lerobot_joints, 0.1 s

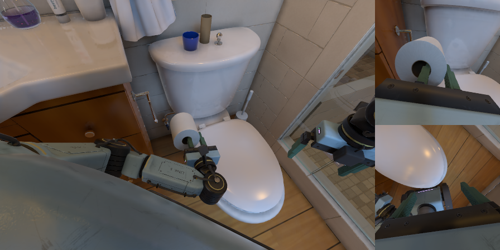R joints 64 48 -69 117 -105 99 -115, 389 -203 284, 0 0 -100, 0 -100 0, 110. L joints 30 17 -86 95 -44 -115 96, 404 145 166, 79 59 -17, 58 -81 -14, 32. Torso joints 82. Camera 89 31 671, 56 25 -79, 41 -91 0
{"right_j1.pos": 64.2, "right_j2.pos": 47.7, "right_j3.pos": -68.5, "right_j4.pos": 117.2, "right_j5.pos": -104.5, "right_j6.pos": 99.2, "right_j7.pos": -114.9, "right_grip.pos": 100, "left_j1.pos": 29.5, "left_j2.pos": 17.2, "left_j3.pos": -86.2, "left_j4.pos": 95.1, "left_j5.pos": -44.1, "left_j6.pos": -115.2, "left_j7.pos": 96.0, "left_grip.pos": 29, "t1.pos": 81.6}

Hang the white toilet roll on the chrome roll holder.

{"right_j1.pos": 64.2, "right_j2.pos": 47.7, "right_j3.pos": -68.5, "right_j4.pos": 117.2, "right_j5.pos": -104.5, "right_j6.pos": 99.2, "right_j7.pos": -114.9, "right_grip.pos": 100, "left_j1.pos": 22.1, "left_j2.pos": 19.8, "left_j3.pos": -82.2, "left_j4.pos": 91.6, "left_j5.pos": -54.7, "left_j6.pos": -115.4, "left_j7.pos": 102.7, "left_grip.pos": 25, "t1.pos": 81.2}
